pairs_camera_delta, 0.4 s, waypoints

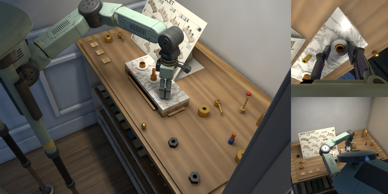R 88 -34 1044, 0 68 74, -27 71 -65, 51. Base. Camera 838, 0 -68 -73

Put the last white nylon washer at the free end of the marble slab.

position x=+0 y=+6 z=+6 rotation rx=+0.0 ry=+0.1 rz=+0.0 grip=-4
